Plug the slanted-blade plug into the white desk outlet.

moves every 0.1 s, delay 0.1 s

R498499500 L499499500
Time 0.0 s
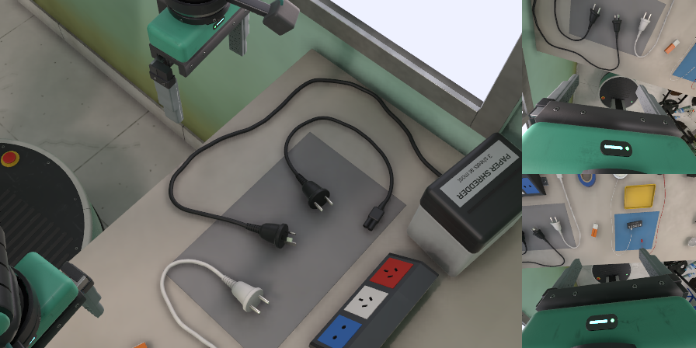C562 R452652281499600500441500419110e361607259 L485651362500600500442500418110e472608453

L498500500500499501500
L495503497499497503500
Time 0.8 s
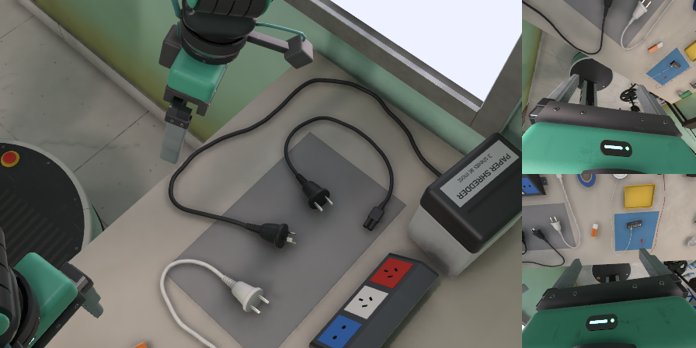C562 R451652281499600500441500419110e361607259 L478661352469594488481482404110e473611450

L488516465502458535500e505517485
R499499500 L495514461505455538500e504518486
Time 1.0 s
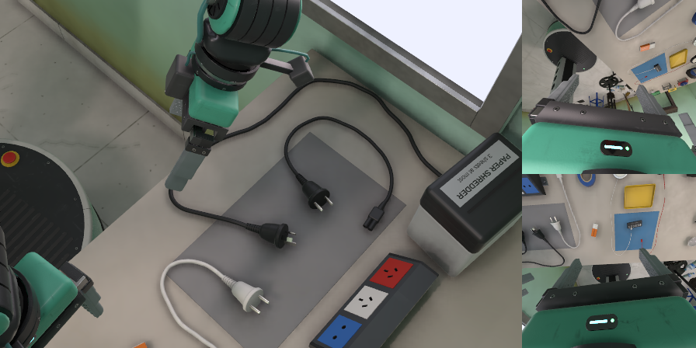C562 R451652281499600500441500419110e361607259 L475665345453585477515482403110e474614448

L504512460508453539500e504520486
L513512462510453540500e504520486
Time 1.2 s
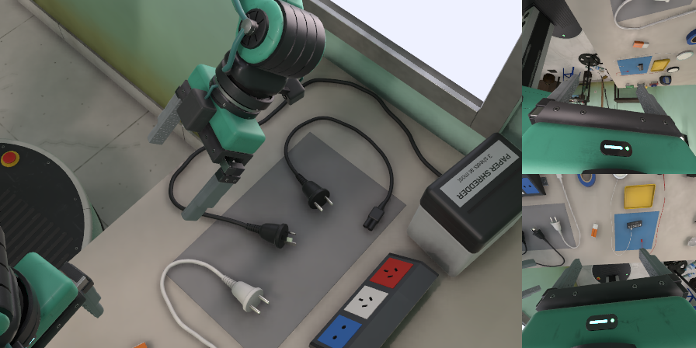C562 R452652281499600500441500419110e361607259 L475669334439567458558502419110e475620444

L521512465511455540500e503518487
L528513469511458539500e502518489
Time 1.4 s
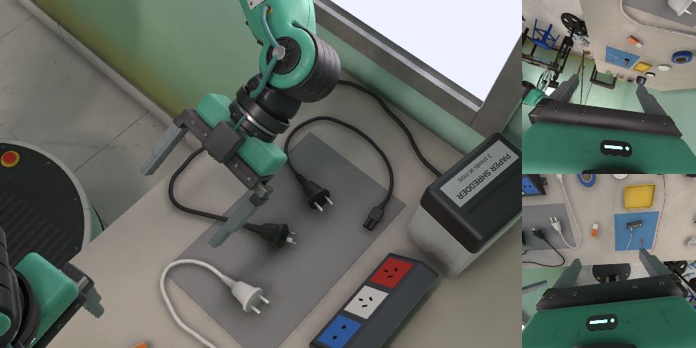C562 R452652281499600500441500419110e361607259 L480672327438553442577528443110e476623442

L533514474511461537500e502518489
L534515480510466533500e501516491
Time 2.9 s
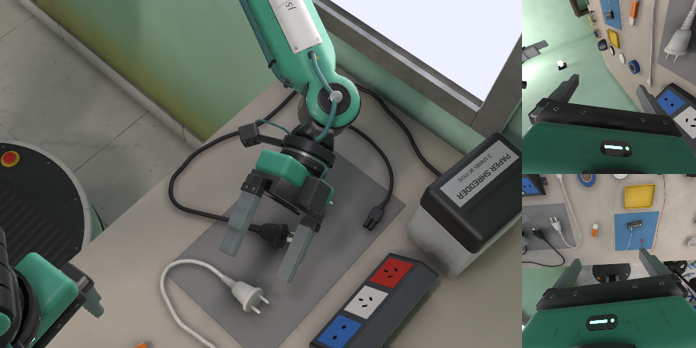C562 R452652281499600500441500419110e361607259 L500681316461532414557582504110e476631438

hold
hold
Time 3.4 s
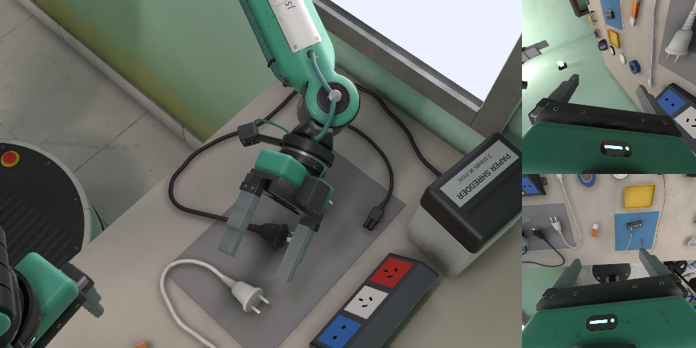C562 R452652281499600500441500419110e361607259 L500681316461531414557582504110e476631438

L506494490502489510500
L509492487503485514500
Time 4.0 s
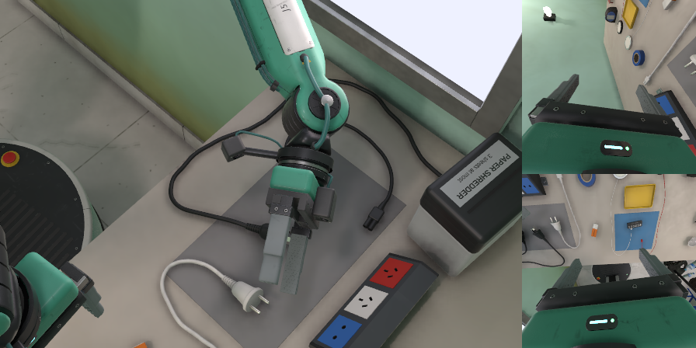C562 R452652281499600500441500419110e361607259 L509677307488526404509596525110e476630437

L522501492504468536500
L523505496504465539500
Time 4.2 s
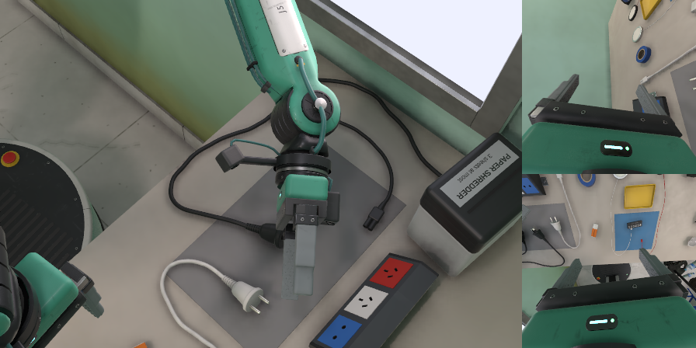C562 R452652281499600500441500419110e361607259 L513677305499527404486595527110e476629437

L521511502504464540500
L518517509504463541500
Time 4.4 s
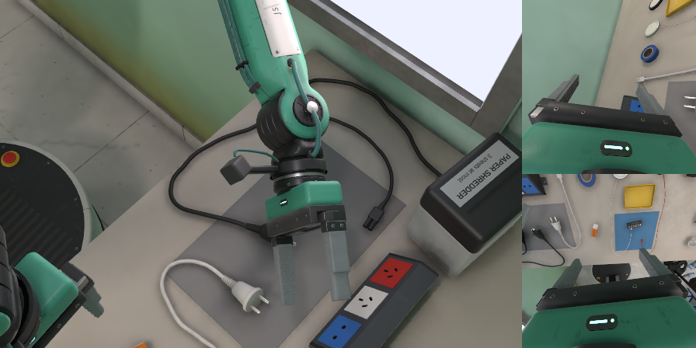C562 R452652281499600500441500419110e361607259 L518679305516532407452585520110e476628437

L514522517504461541500
L508526523504460540500e499492495
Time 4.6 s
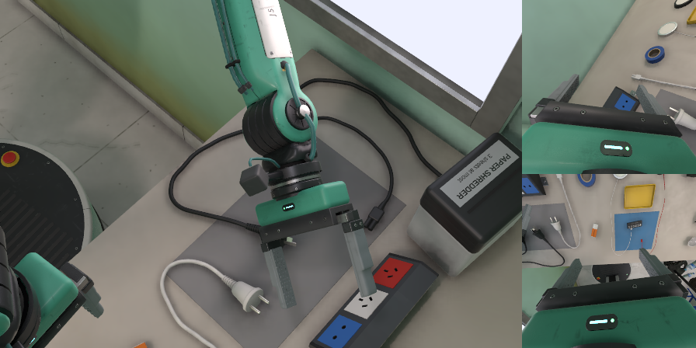C562 R451652281499600500441500419110e361607259 L523685309534544417419559499110e476626436

L501530528504460538500e499491493
L495529531505460535500e499492493
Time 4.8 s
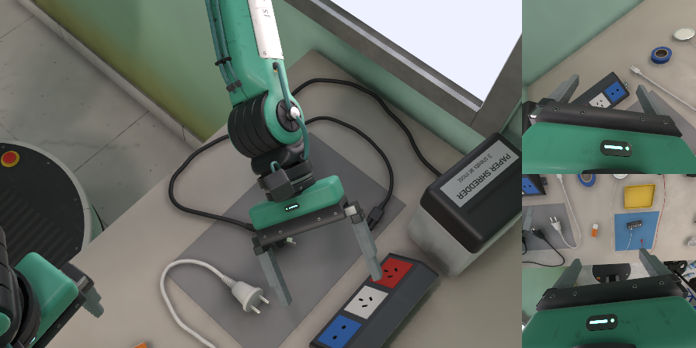C562 R452652281499600500441500419110e361607259 L524690313541554426410539480110e476625436

L489528534506462532500e499493494
L483525536507464528500e499493494
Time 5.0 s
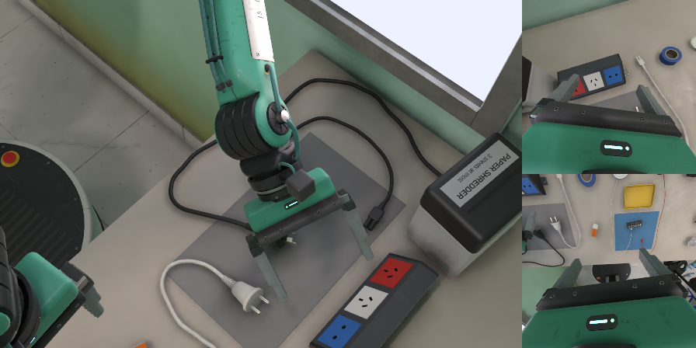C562 R451652281499600500441500419110e361607259 L522696320545567441413517454110e476624436

L479522536508466524500e499494494
L478518534508470520500e499495495
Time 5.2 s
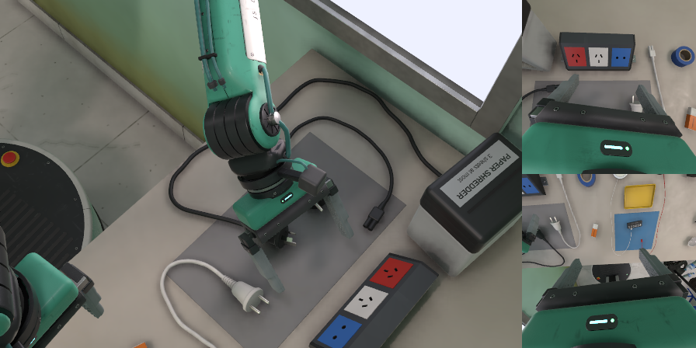C562 R451652281499600500441500419110e361607259 L517703330543581461431502428110e476621435

L478513530508474515500
L481509525507479512500
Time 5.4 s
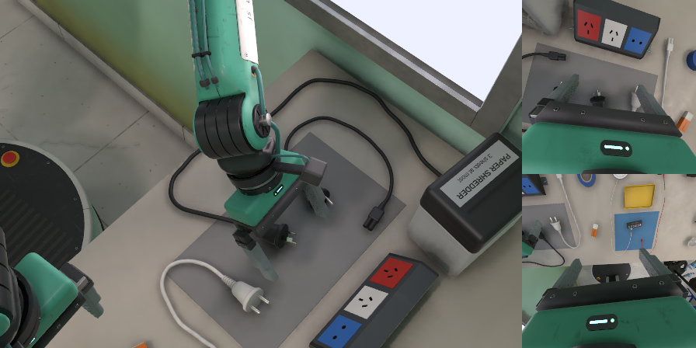C562 R451652281499600500441500419110e361607259 L513706337539588474447498415110e476620435

L484506519506484509500
L489504514505489506500
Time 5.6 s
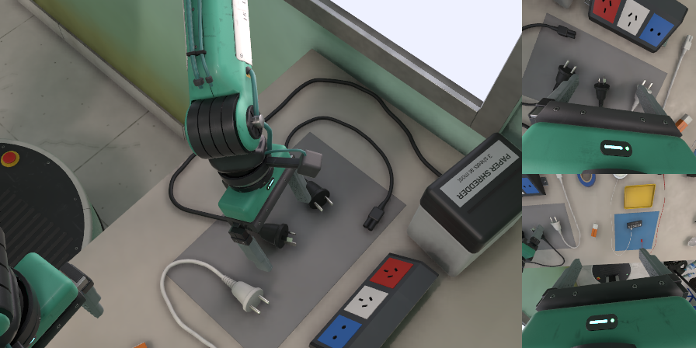C562 R451652281499600500441500419110e361607259 L509708341536592482458499409110e476620435

L493502508503494503500
hold
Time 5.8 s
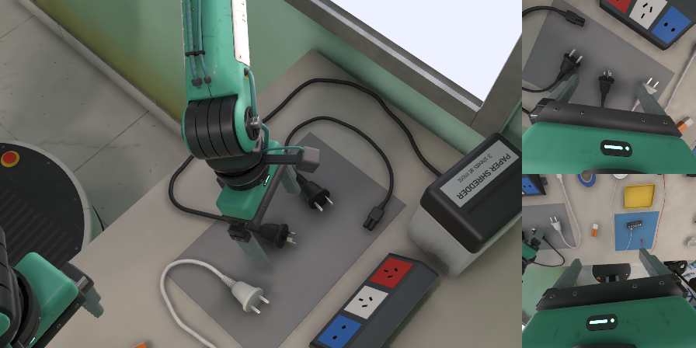C562 R451652281499600500441500419110e361607259 L508708343534593486463500407110e475620435

L498499501
hold
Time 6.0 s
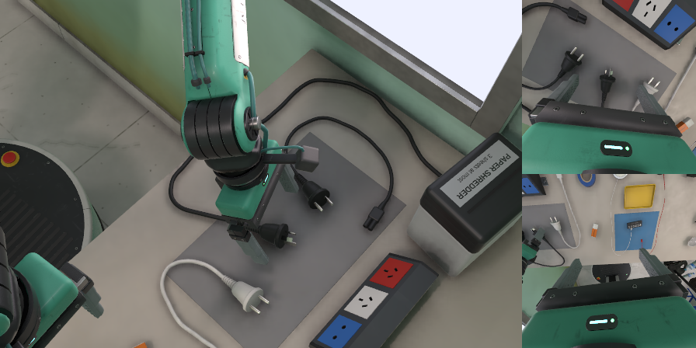C562 R451652281499600500441500419110e361607259 L507708343534593487464500407110e475620435

hold
L499502500498500496460
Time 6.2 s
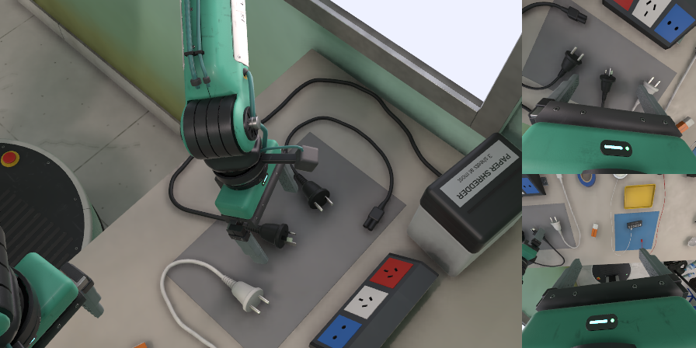C562 R451652281499600500441500419110e361607259 L507708343534593487463500407110e475620435

L498507501496500492460e500500499
L497512502495501488461e501505499
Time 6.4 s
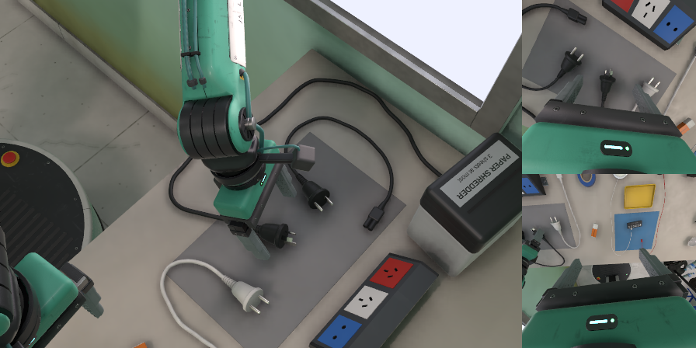C562 R451652281499600500441500419110e361607259 L507709343538591485464500407084e476620435

L497514501495501485500e501509498
L498516502494501485500
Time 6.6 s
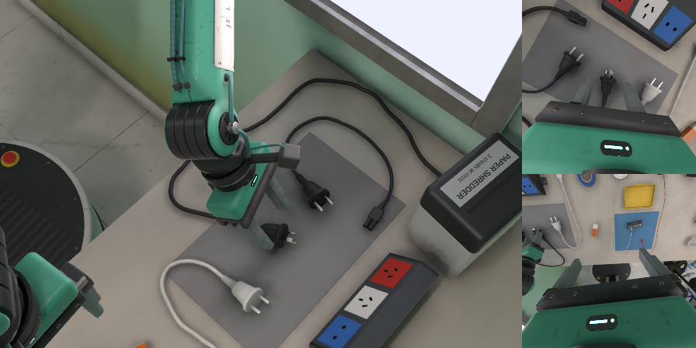C562 R451652281499600500441500419110e361607259 L507713344549585481463500407056e476621436

L498515501494501487500
L499512500495500490500
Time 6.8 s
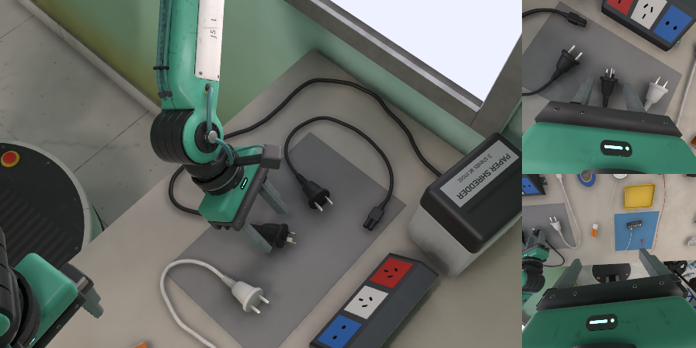C562 R451652281499600500441500419110e361607259 L507716344555580477462500407056e476623436

L499510500497500492500e502520500
Re502500501 L499506500498501495500e501519503
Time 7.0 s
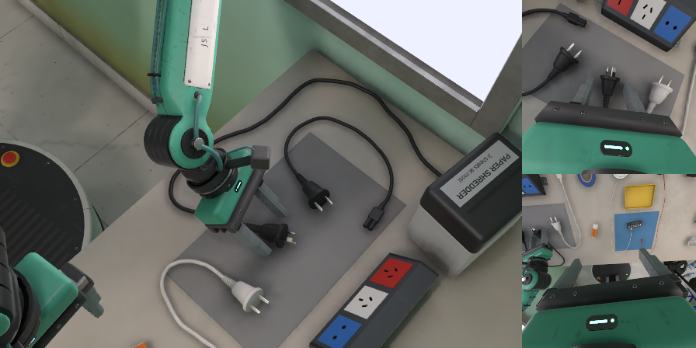C562 R452652281499600500441500419110e361607259 L507719344561575475462500408056e476627436

L500504501499500497500e501515503
hold
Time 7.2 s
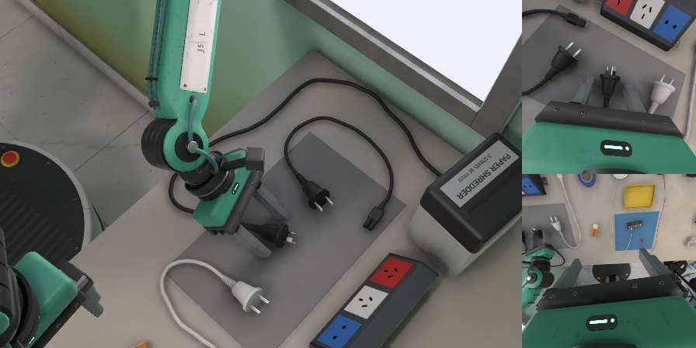C562 R451652281499600500441500419110e361606259 L507721344563573474461500408056e476631437

hold
hold
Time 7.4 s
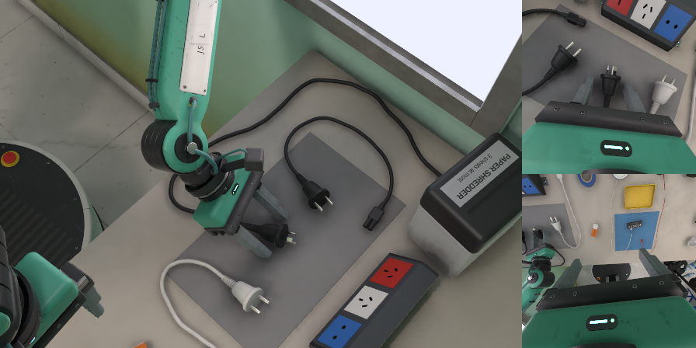C562 R452652281499600500441500419110e361606259 L507721344563573474462500408056e477633438

L498499500500500500460
L499499500500500500460
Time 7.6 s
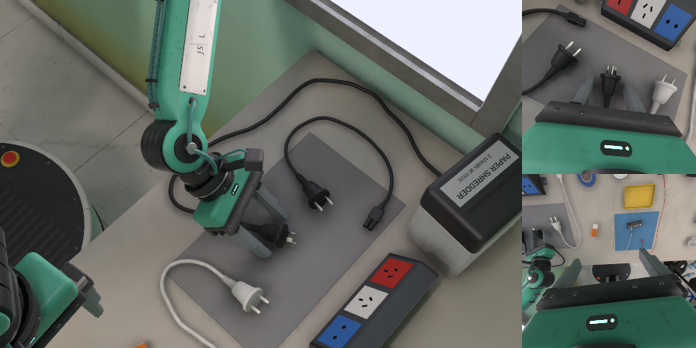C562 R451652281499600500441500419110e361606259 L507721344563573474462500408056e477633438

L499499500500500500460
L499499500500500500467
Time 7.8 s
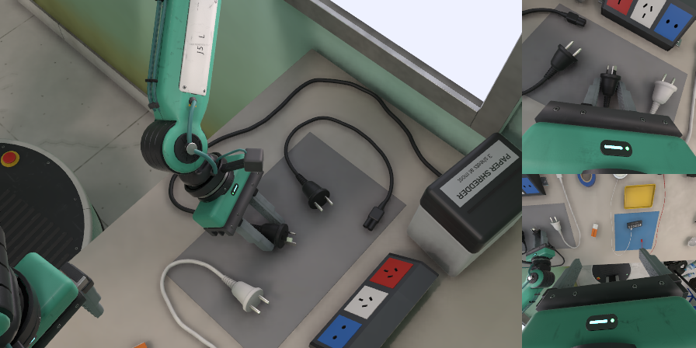C562 R451652281499600500441500419110e361606259 L507721344563573474462500408030e477633438

hold
hold
L499492500502502500500
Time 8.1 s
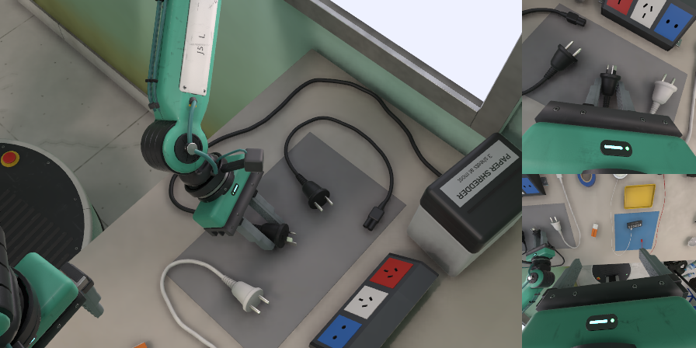C562 R451652281499600500441500419110e361606259 L507721344563573474462500408029e477633438

L501486499504505502500
L506482495508507504500
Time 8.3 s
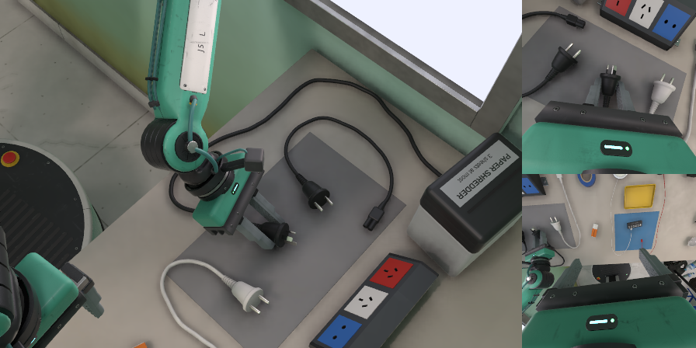C562 R452652281499600500441500419110e361606259 L507718344561574474459502409029e476630438

L511481491511509505500
L514483488512510506500
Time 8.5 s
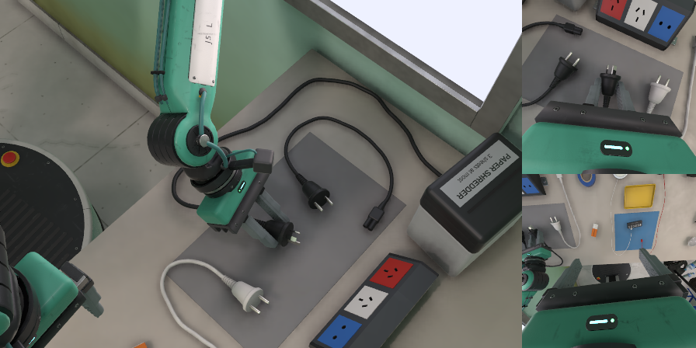C562 R451652281499600500441500419110e361606259 L509715342558578476454506411029e476628437

L517486488512511506500e497483478
L518489487512511506500
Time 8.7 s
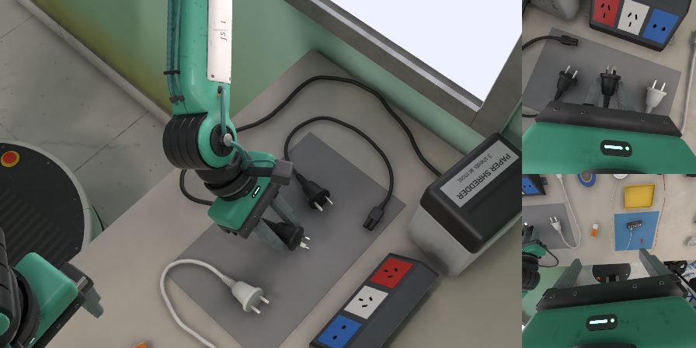C562 R451652281499600500441500419110e361606259 L512712340552582478447512416029e476624434

L519490485512511506500
L519493485512511506500
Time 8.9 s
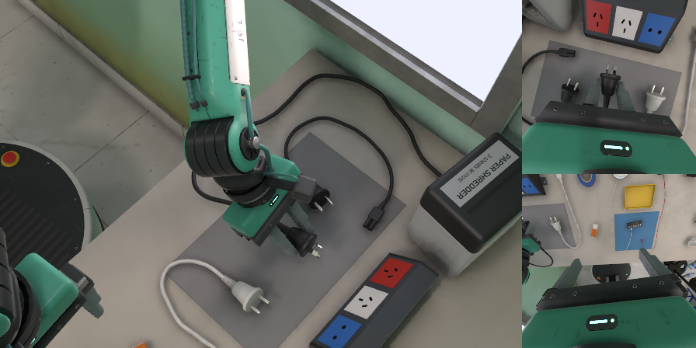C562 R452652281499600500441500419110e361607259 L518710336545588483438517424029e475620427

L519495485512510506500
L518497486512510505500
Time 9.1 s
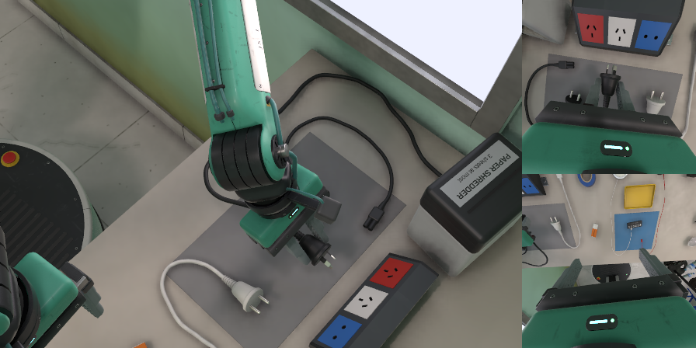C562 R451652281499600500441500419110e361607259 L522709333541590487433520429029e475621424

L516499487512511505500
L514500488511510505500
